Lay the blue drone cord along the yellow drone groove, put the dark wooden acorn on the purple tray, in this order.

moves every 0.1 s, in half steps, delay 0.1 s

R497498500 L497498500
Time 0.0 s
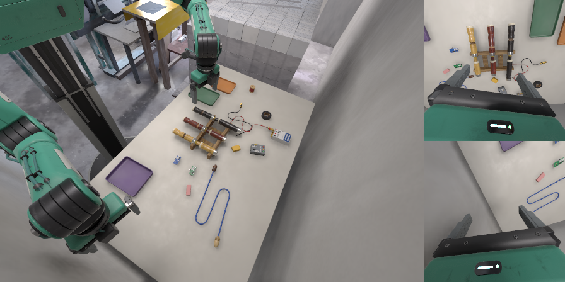C555 R446635275500600499568501573110e378616329 L499642407500600500569500573110e481588498

B500502498
B500509494
B500518488
B500527482
B501535477
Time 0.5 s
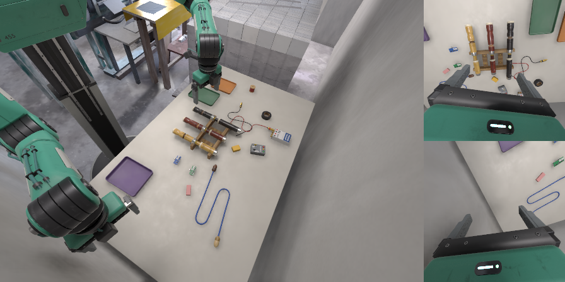C555 R446635276500600500570500571110e379616331 L502641406500600501571499571110e485587498

B501543471
B501549467
B502555463
B503560460
B502563457
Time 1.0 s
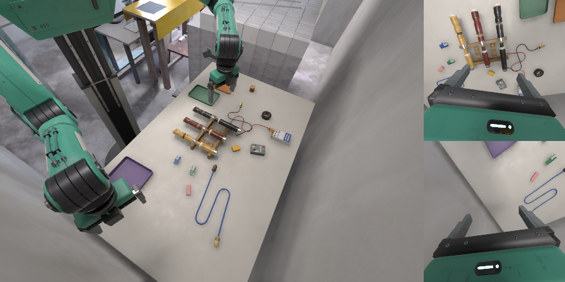C555 R448635285500600499578501563110e387616346 L519641407500600501578500562110e511587500

B502564456
B503566456
B503566456
B502563457
B502560460
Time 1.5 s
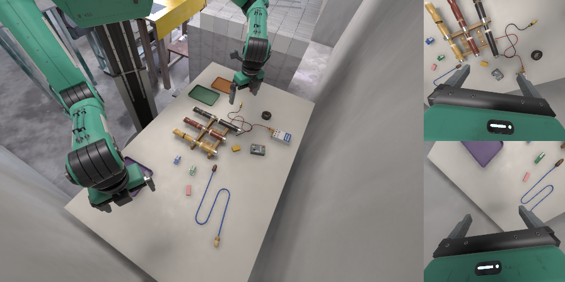C555 R452635295499600499587501549110e401616365 L542642404500600500588500548110e549588497

B502556463
B502550466
B501543470
B500536475
B500528481
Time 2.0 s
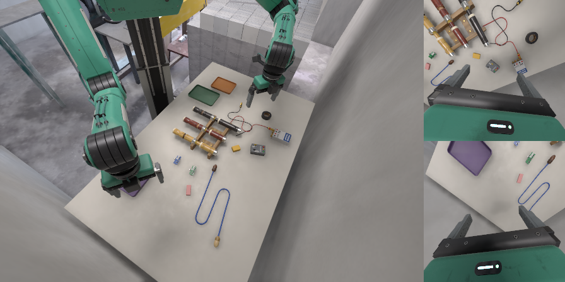C555 R456635303499600500593501537110e415616380 L559642400500600501593500537110e580588490

B501520487
B500511493
hold
hold
hold
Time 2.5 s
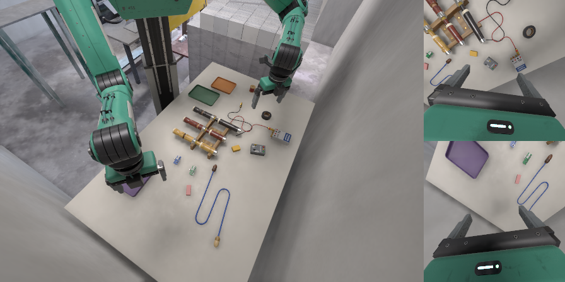C555 R457635305499600500594501534110e420616384 L564642398500600501594500533110e589588487

hold
hold
hold
R496506502e500506497 L497506500e498510496
R494520501e500518497 L494518501e498524496
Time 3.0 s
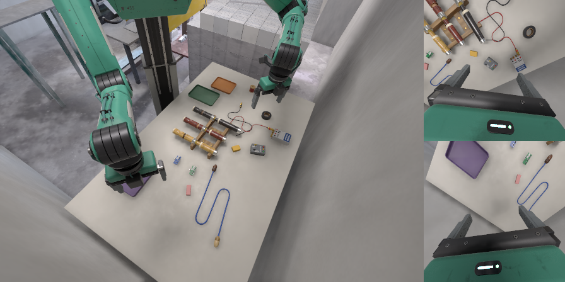C555 R457635305499600500594501534110e420616384 L564642398500600501594500533110e589587487

R494534501e500532497 L494530501e498536496
R497544500e501540498 L497542500e498544499
R499550502e500542500 L499550502e497548498
R499546502e501540498 L498546503e498546499
R496538502e501540498 L498538503e500542497
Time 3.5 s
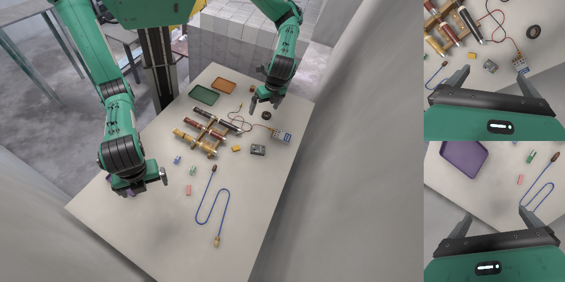C555 R457647305499600500594501534110e420624384 L563653398500600501594500533110e589597487

R496540502e501540498 L497540500e500544497
R496540502e500540497 L497540500e498544496
R499538502e501538496 L497538500e500542497
R499538502e502538497 L497536500e500542497
R499538502e502538497 L499536502e500542497
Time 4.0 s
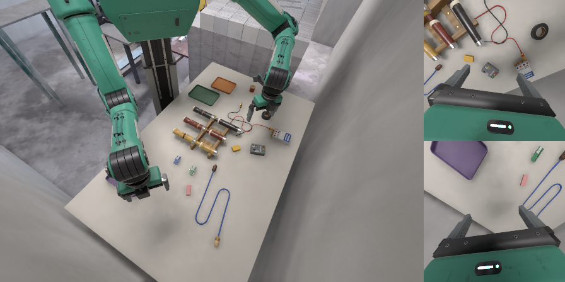C555 R456658305499600500594501534110e420636384 L563664398500600501594500533110e589608487

R496538502e502538497 L498538503e500542497
R496536502e501538496 L496536502e500542497
R497528500e502536494 L497526500e501540496
R497512500e503522492 L497512500e501526496
hold
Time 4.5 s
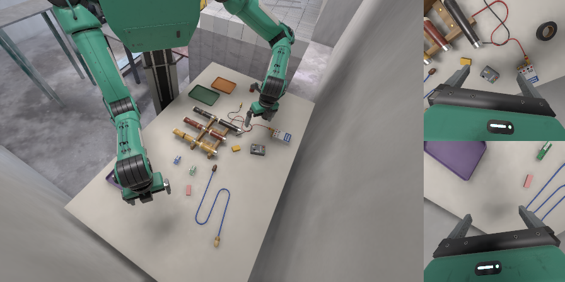C555 R456667305499600500594501534110e420646384 L563673398500600500594500533110e589619487

hold
hold
hold
R508504509500488500500e509500505 L499500489500488500500
R521506519500472500493e508502509 L499500476500472500493
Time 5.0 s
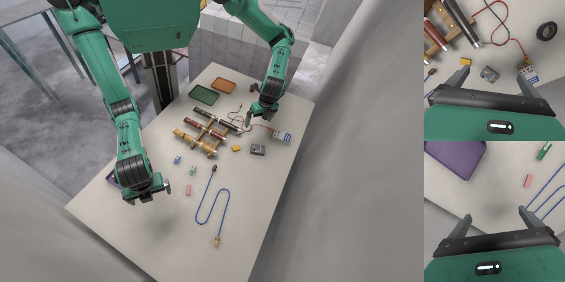C555 R456667305499600500594501535110e420647384 L563674398500600501594500534110e589620487

R533508529500458500500 L497500462500458500500
R540510537500446500496 L496500451500446500495
R545514540500440500500 L495498445500442500500
R545514540501440498495 L495500445498440499495
R545512540501440498500 L496500446500440497500
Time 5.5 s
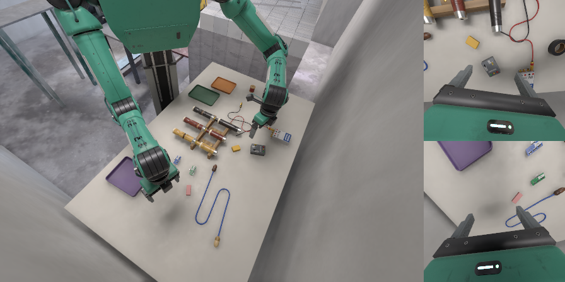C555 R467670314499600499568501573094e420649387 L563674386499600501569500572094e583629477

R546512541501440498496 L496500446501440498496
R547512540501440498500 L496500446500440500500
R547512540500440497495 L495500448498442499495
R547512540500440497500 L495500445498442499500
R545512540500440500496 L495500445498440499495
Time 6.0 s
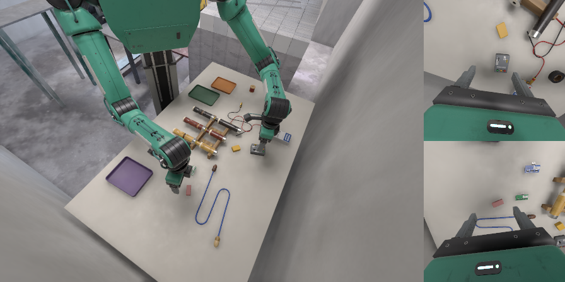C555 R480674325500600500518500598085e418650388 L563675371500600501520499598085e573639462

R545510540500440500500 L496498446498440499500
R546512541501440498495 L496500446500440500496
R546512541501440498500 L496500446500440500500
R546512539501440498496 L496500446498442499495
R546512539500440497500 L494500447500442497500e466502443
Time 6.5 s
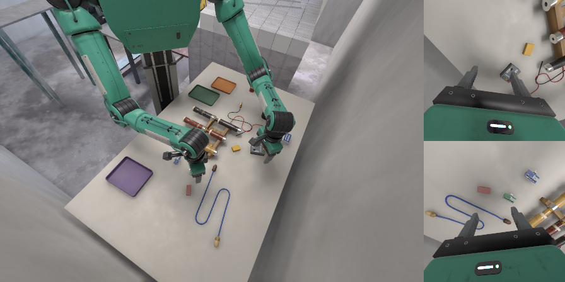C555 R495678336499600500457500590072e419649385 L562675354499600501459499591071e560644444

R546512541500440497495 L495498445500440497496
R546512541501440498500e521490496 L496498446498440499500
R546512541500442500495 L496500446498440499495
R547510540498442499500 L496500446498442499500
R546510539500442497500 L495500448500444500500
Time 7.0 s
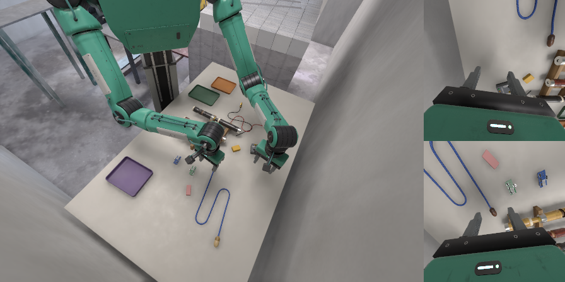C555 R508682347499600499415500553062e424646384 L562676339500600500416500555062e550644428

R535508533501452498500 L495498458500454500500
R524506524501466498500 L495498471498466499500
R513502513501482498500 L496498486498482499500
R502498507500494500497 L498496496498494499497
R498496503500500500497 L499496502498500499497
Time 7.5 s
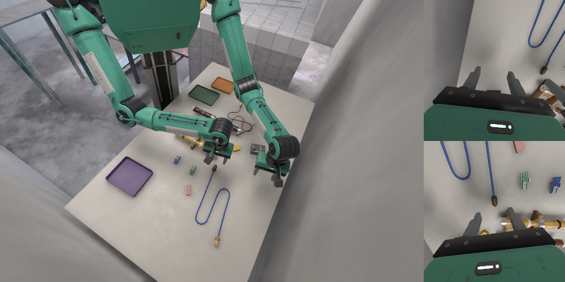C555 R514684352500600500404500528062e427644383 L561676332500600500405499531062e545642421

L499498502500502500497
hold
hold
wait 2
L496496502
R496496502 L495494503
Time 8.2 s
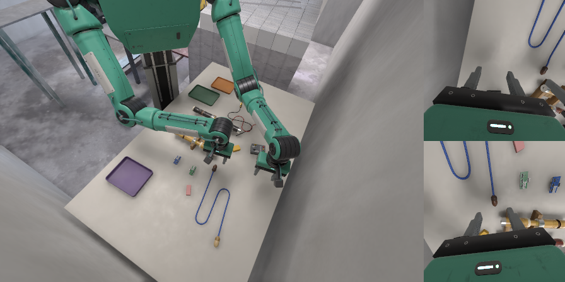C555 R514684352500600500404500528059e427644383 L562676332499600500405499531059e545642421

hold
R496498502
hold
hold
R497518500498502499495
R496542502498504499485
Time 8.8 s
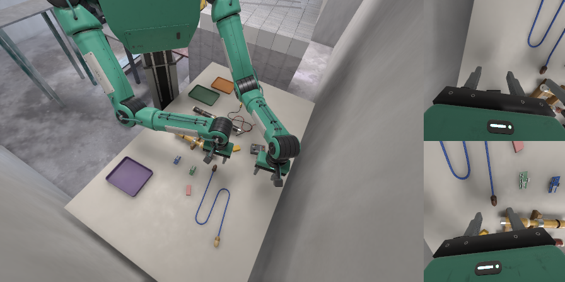C555 R514684352500600500404500528058e426644383 L561676332499600500405499531059e545642421

R496564502500506500500 L499498502
R497572500500506500500
R496564502500504500500
R498548503
R499530502 L497498500
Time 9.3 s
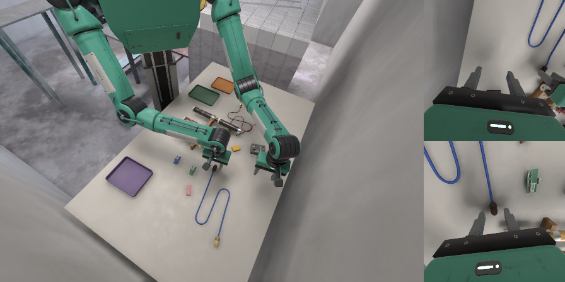C555 R513700352500600500405500532044e426646386 L562676332499600500405499531059e545642421

R497520500
R497510500
hold
hold
R499496502500500500460
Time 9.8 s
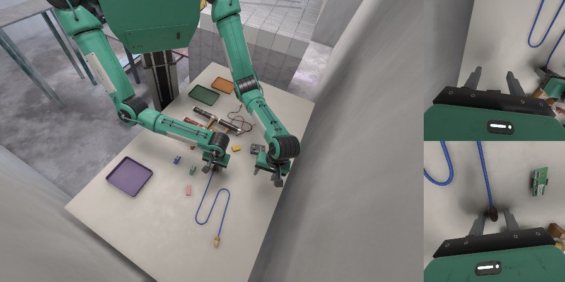C555 R514705352500600500405500532044e426646387 L562676332500600500405499531059e545642421

R497498500500500500460
R497498500500500500460
R496498502500500500480
hold
hold
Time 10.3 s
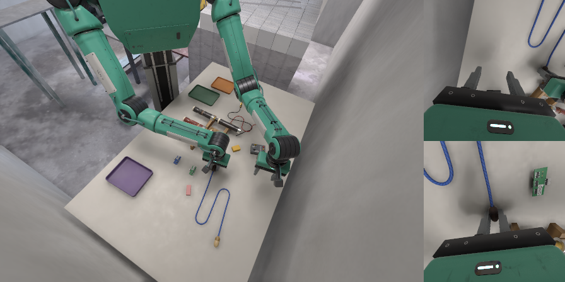C555 R513705352500600500405500532018e426646387 L562676332499600500405499531059e545642421

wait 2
R497472500 L499498502
R498444499 L497500500
R494414495 L493500499
R485396490e496490482 L488502496498500499497
R467394474500500500500 L477502487
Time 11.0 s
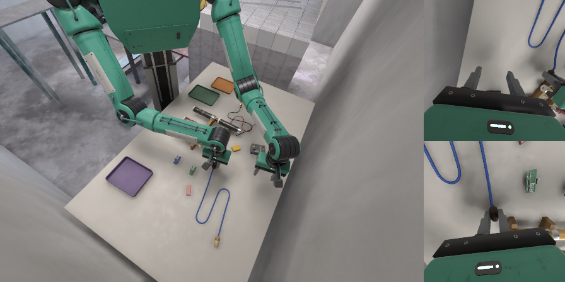C555 R513694352500600500405500533018e425646385 L561677332499600500405499531059e544642421

R451402459 L465502477500500500497e486490476
R438410446 L455502470e482486471
R433416442 L455504467501500498497
R432418441 L454504469
R430420443e451466433 L452504467498500499495
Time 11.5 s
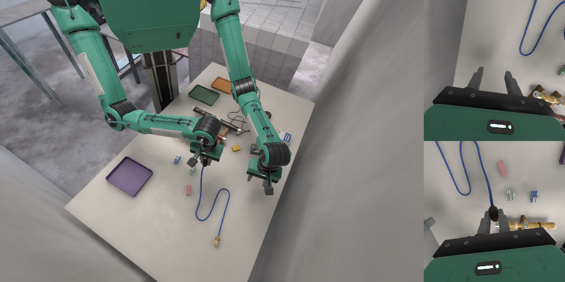C555 R501669341500600500405500533018e418643376 L552678325500600501405500531050e540640416

R429424442e429444409 L443508460
R425432436500500500500e415426400 L432512451500500500493
R424450435e411424412 L418518443
R429466439e416428432 L413522436498500499496
R443478453e434440451 L427518448
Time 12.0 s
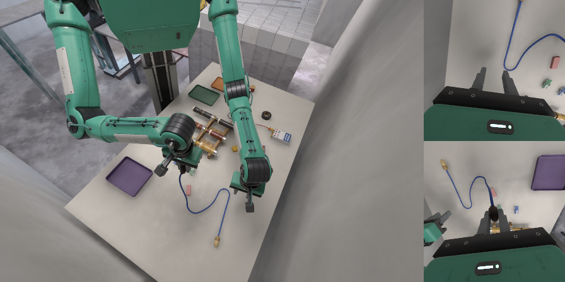C555 R482651324500600499405500533018e399628354 L536682313500600501405500531038e529635405

R461484469e454456469 L449512465
R483492486e478476483 L474506485499500502500
R497496498
hold
hold
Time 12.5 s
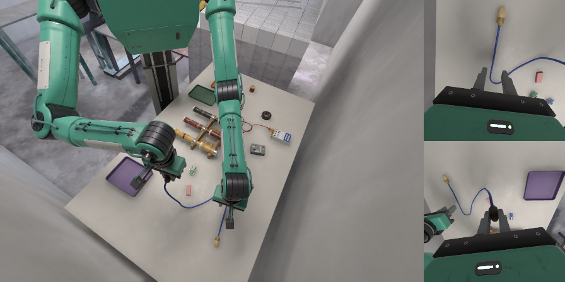C555 R473648316500600500406500533018e388618346 L524686304500600501405500531034e522628397

hold
hold
hold
R502498504 L502498504
hold
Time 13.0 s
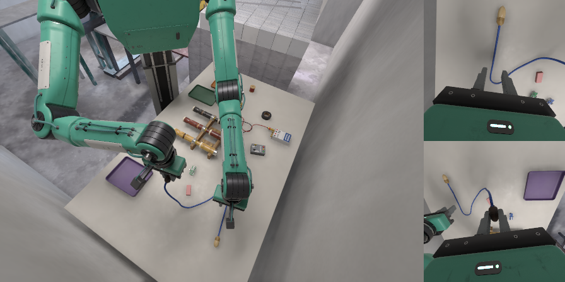C555 R473648316500600500406500533018e388619347 L524685304500600500405500531034e522629397

hold
hold
hold
L500518503496500502497
L502542501493500502494
L504566501490500503500
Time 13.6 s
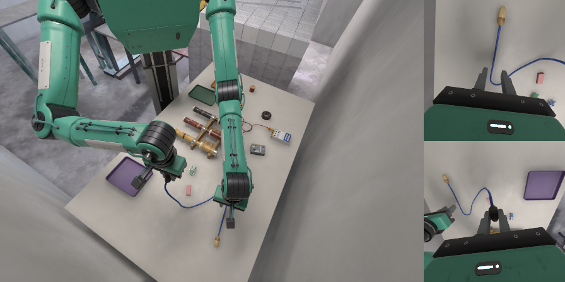C555 R473648316500600500406500533018e388619347 L525689304499600499405500531028e522629398

L503574500488500503497
L500564500490500503500
L500544500
L500528500
L499518502
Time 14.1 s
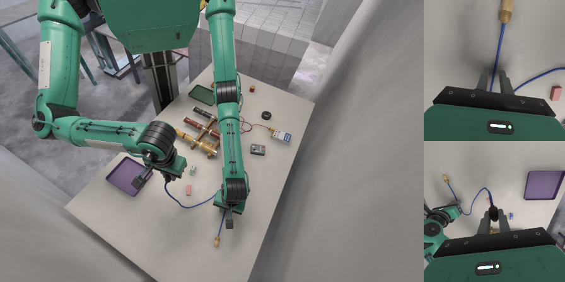C555 R473648316500600500406500533018e388619347 L525705303497600492405500531025e520631399

L499506502
L500506503499500502475
hold
hold
hold
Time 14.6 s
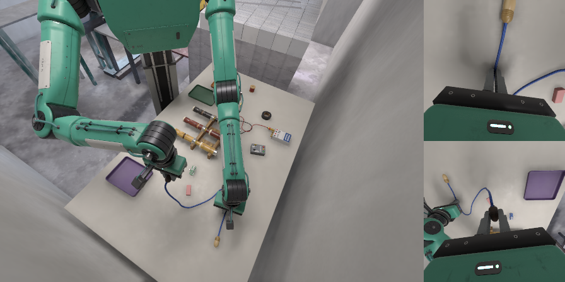C555 R473648316500600500406500533018e388619347 L525706303497600492405500531005e520630398

hold
L496506505500500500500
R500500500
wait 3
L494494501
R499498502 L494478498
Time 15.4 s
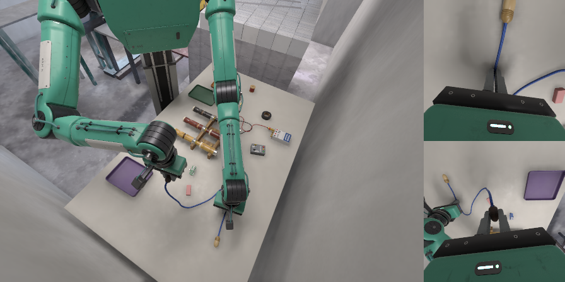C555 R473648316500600500406500533018e388619346 L525706303498600492405500531005e520630398

R496496502 L497456495
R493492502e492484491 L498438493500504500500
R487488500e480470484 L496420489501510498500
R478484495e472464481 L496408486501516498500
R465478493500502500500e458456479 L491406488502524497500
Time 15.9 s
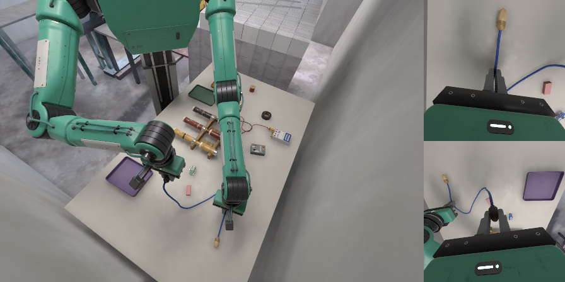C555 R471647316500600500406500533018e386616345 L524694300497600492406500535005e520629397

R453472491500504500500e448448479 L491408493504532495500
R442468490500508500500e441452484 L488410499504542495500
R435466492500512500500e437454489 L488418509505548497500e518474484
R432464495501518498500e436464498 L486428517504554498500
R431464497500522500500e441474504 L485438526504556498500
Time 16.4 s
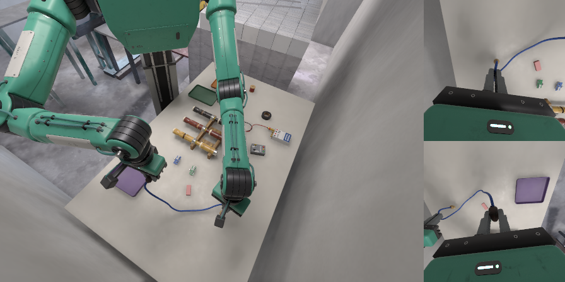C555 R458640313500600500408500538018e370603340 L521670298499600496423502563005e524624394

R435470502502526501500e441468504 L482450536504556498500
R439472506502528501500e445466505 L479458542504558498500
R444476507500530500500e451478510 L479466550504558498500
R450480509500532500500 L480472555503556500500
R457484512502532501500 L476480560503556500500
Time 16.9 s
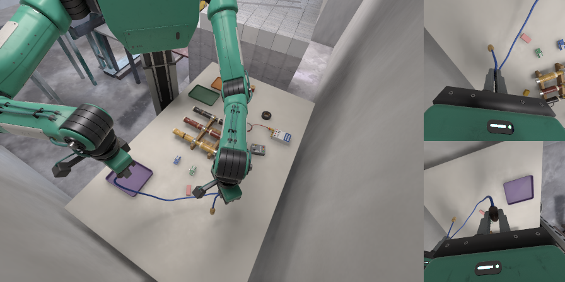C555 R440633312501600500420501560018e354595342 L516657307500600499466501594005e529626397

R463486514502532501500 L476486563503558500500
R468488515500534500500 L475490567502558501500e531520529
R470490515500534500500 L476494570502556501500e553506529
R475492516500534503500 L474496571502558501500e574488525
R476494517502534501500 L474496571502558501500e584474520
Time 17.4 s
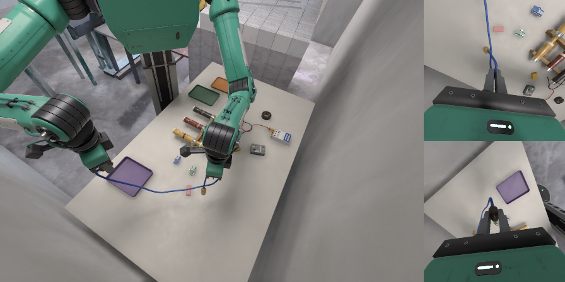C555 R430630315501600500442500582018e344595347 L509653324501600499519501598005e538632406

R478494518500534500500 L474498571502558501500e582464516
R476494517500534500500 L473498573502556501500e580454512
R476492517500534500500 L472498575502556501500e575446508
R477494520502534501500 L472498575502558501500e569440503
R480494522502534501500 L472498575502558501500e558438500
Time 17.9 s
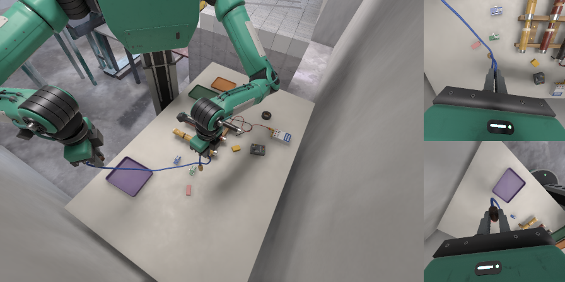C555 R423628320501600500475500597018e337594351 L501652345501600499571500570005e563619410

R484494523500534500500 L472500577503556502500e541460507
R489494527500534500500e485488506 L471500579503556502500e524484511
R492498529500534500500e485476503 L470500581502558501500
R494496531500534500500 L470500581500558500500
R497496533500536500500 L469500582500556500500
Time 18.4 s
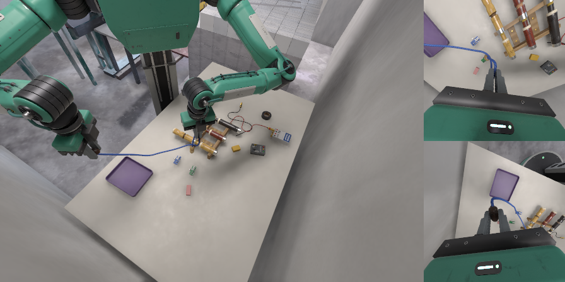C555 R419628325500600500503500600018e332592353 L493652363500600500596500528005e570613412

R498500534502536501500 L467500584502556501500
R500500536502534501500 L469504585502556501500
R500502536500532500500 L470512581500554500500
R500506533500532500500 L472520575500552500500
R499514527500526500500 L475532564500544500500
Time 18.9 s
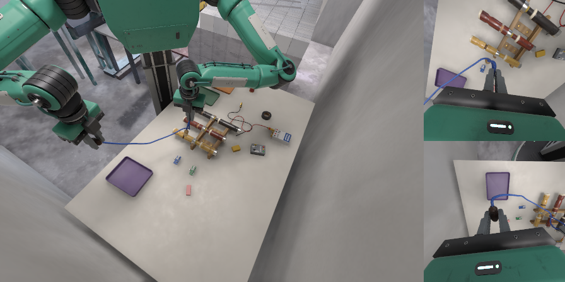C555 R419628334500600500535500593018e330592355 L485654385500600500597500476005e571615414

R501520521500520500500 L480542551500534500500
R500520516500514500500 L487546536502524501500
R501520511500510500500 L493544525502516501500
R501516508500506500500 L496538515
R502512504 L501528506
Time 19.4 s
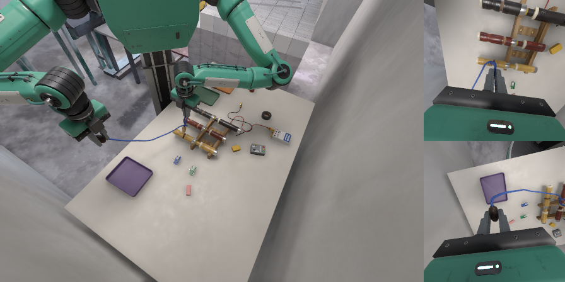C555 R418633339500600500552500586018e329595357 L480665397500600501586500448005e569619417

R500506503 L500514503
hold
L500498503
hold
hold
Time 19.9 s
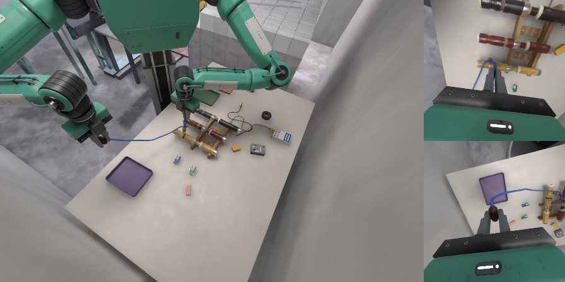C555 R418635339500600500553500585018e328595357 L480669397500600500585500448005e569621419

hold
hold
R503496502
hold
hold
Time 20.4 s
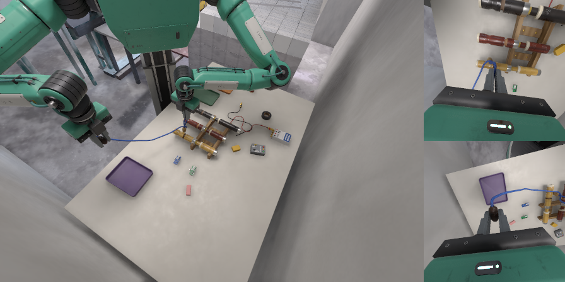C555 R418635339500600500553500585018e328595357 L480669397500600500585500448005e569621419

hold
hold
hold
hold
hold
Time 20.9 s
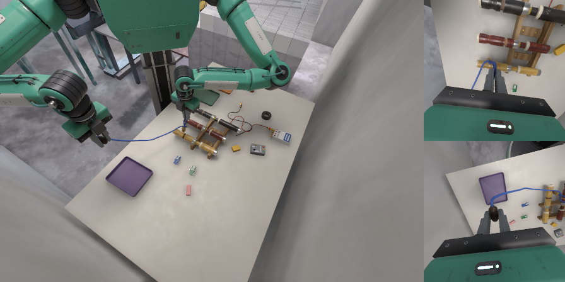C555 R419635339500600500553500585018e329595357 L480669397500600500585500448005e569621419

hold
hold
hold
hold
hold
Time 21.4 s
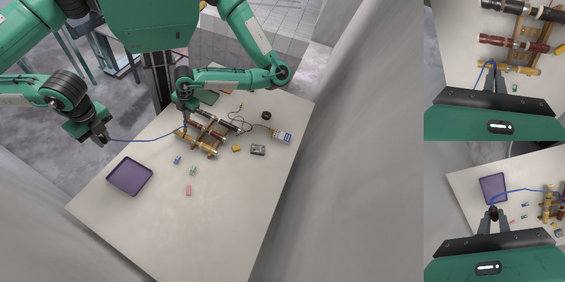C555 R419635339500600500553500585018e329595357 L480669397500600500585500448005e569621419

hold
hold
hold
hold
hold
